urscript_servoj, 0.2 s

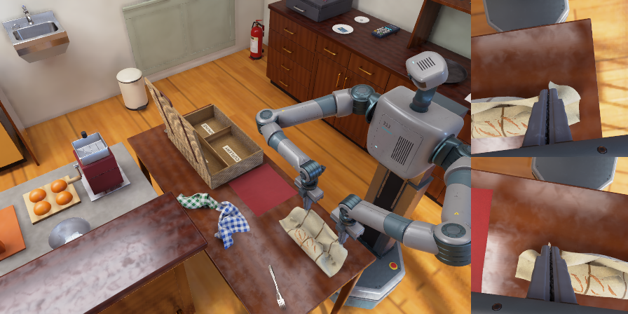R joints 77 32 -88 119 84 -92 87, 468 -108 126, -11 0 -99, 0 100 0, 2. L joints 100 28 -117 119 -86 66 -93, 470 104 128, -11 0 -99, 0 100 0, 2. Torso joints 793. Base. Camera 1257 481 1403, -39 -58 -71, -82 58 -1
servoj([1.3423, 0.5639, -1.5280, 2.0813, 1.4732, -1.6060, 1.5103]) # right
rq_move(252) # right
servoj([1.7490, 0.4819, -2.0405, 2.0766, -1.5003, 1.1575, -1.6255]) # left
rq_move(252) # left
set_torso([0.793])
set_base([0.000, 0.000, 0.0000])

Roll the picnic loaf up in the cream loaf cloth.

servoj([1.3597, 0.5453, -1.5111, 1.9591, 1.5284, -1.6199, 1.4076]) # right
rq_move(255) # right
servoj([1.7430, 0.4739, -2.0203, 1.9496, -1.3977, 1.1936, -1.7681]) # left
rq_move(255) # left
set_base([0.000, 0.000, 0.0002])
